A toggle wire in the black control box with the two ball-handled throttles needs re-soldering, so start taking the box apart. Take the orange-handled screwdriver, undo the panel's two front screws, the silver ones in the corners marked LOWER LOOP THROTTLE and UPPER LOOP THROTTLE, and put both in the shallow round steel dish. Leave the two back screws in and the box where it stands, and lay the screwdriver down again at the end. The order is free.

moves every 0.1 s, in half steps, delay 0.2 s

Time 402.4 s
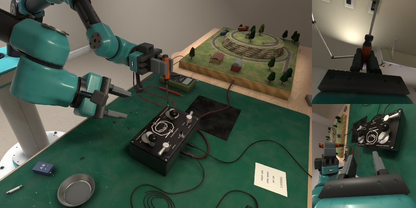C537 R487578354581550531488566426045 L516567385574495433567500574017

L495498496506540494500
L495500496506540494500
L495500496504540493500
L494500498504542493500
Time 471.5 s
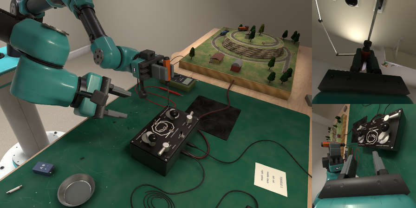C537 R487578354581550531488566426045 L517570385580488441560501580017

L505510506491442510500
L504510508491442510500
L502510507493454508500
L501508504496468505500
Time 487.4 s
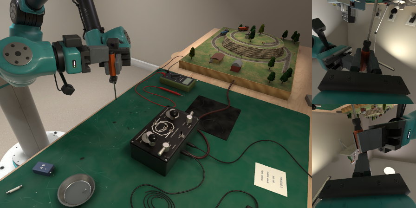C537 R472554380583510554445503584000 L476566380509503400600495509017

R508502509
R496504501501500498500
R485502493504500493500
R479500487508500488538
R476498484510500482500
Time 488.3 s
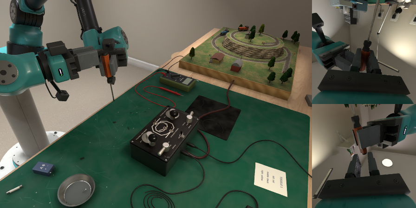C537 R465554375584494555446503584031 L473567378506504400599491506017

hold
R512498508500500500492
R524496516
R531496522
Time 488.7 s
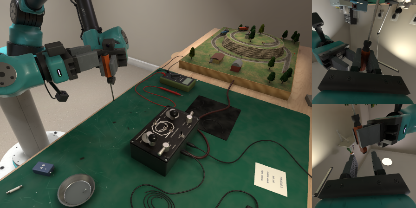C537 R466554376584494555446503584037 L473567378506504400599491506017

R531498520
R528500517
R521500513
R512500508
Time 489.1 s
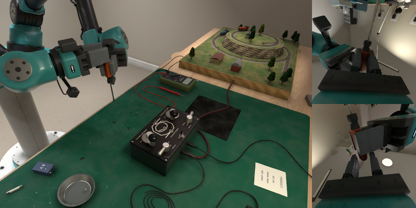C537 R473553381583494555445503584030 L473567378506504400599491506017

R505500504500500500470
hold
hold
hold
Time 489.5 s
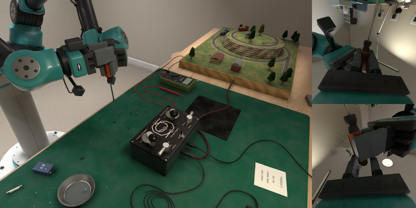C537 R474553382584494555445503584021 L473567378506504400599491506017

hold
hold
hold
hold
L500500500500500500510
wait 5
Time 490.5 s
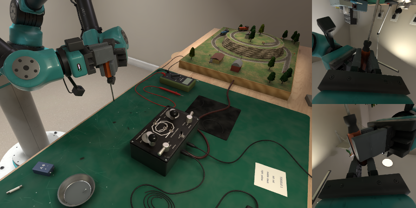C537 R474553382584494555445503584017 L473567378506504400599491506017

hold
hold
L500506500
L501518498
L503524497
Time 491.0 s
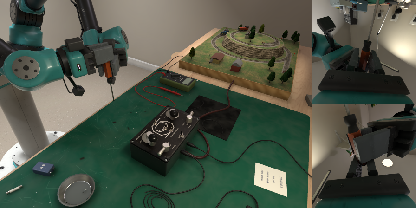C537 R474553382584494555445503584017 L473567378506504400599491506027

L503520497
L501514498500500500473
hold
hold
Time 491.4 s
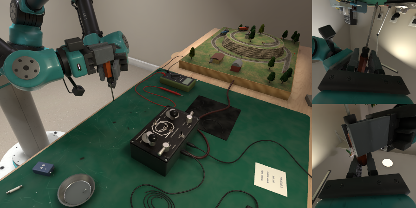C537 R474553382584494555445503584017 L474571377506504400599491506024

hold
hold
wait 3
R502500501500500500510
hold
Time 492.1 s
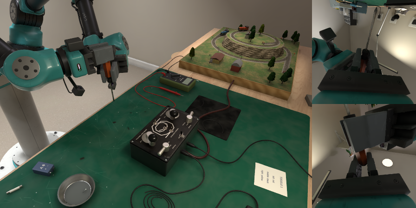C537 R474553382584494555445503584017 L473572377506504400599492506017

hold
hold
R500506500496500505500
R502518501492500512500
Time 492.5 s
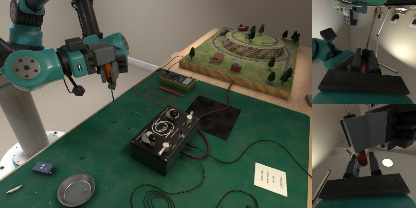C537 R475553382584494555445503584027 L473572377506504400599492506017

R502524501490500518500
R502524501490500518500
R501516498493502510473
hold
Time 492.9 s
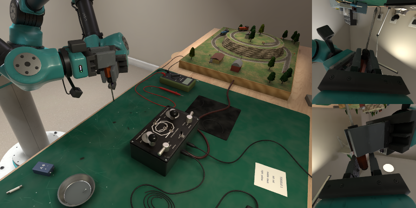C537 R475558382583507555445503583027 L473572377506504400599492506017

R500500500499500502500
hold
L500500500499500497500
hold
